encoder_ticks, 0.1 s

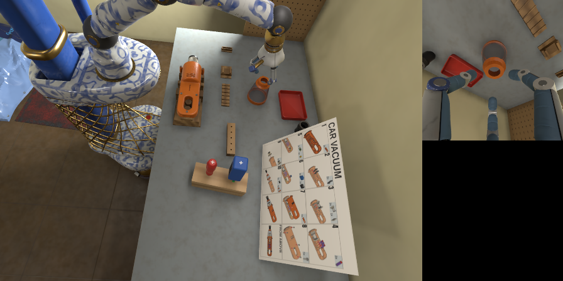R joints 16 44 16 64 -2 63 -108, 678 -32 948, 18 15 -97, -24 96 11, 65, tips 0 -40 146, 35 21 146, -35 20 146. Torso joints 469. Base. Camera 435 -658 1582, 5 44 -90, 100 5 8
2225,2546,2231,2776,2031,2769,821,65,0,-40,146,35,21,146,-35,20,146,469,0,0,2048

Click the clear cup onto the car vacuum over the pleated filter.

2227,2551,2232,2777,2033,2765,820,65,0,-40,146,35,20,146,-35,20,146,469,0,0,2048
